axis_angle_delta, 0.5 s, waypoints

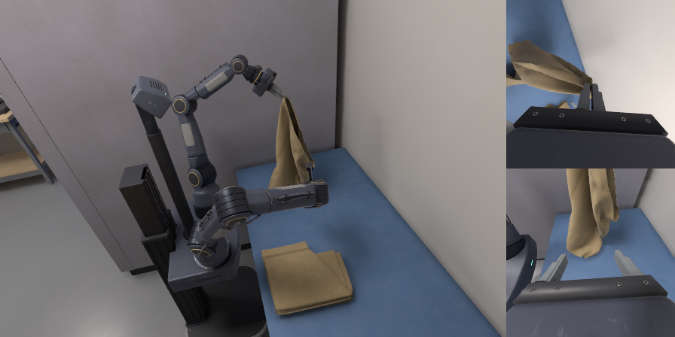R 484 -79 272, 3 85 -53, 100 -2 3, 90. L 490 203 549, 70 -24 -67, 59 -32 74, 3. Base. Camera 234 -966 1049, 5 81 -58, 98 -17 -14

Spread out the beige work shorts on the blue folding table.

right position: -1.1 0.5 -1.1; rotation: 0.98 -0.18 -0.08 5.4
left position: -0.3 -0.4 0.1; rotation: 0.14 -0.15 -0.98 16.1; gripper: 0.5
base: 0.0 0.0 0.0
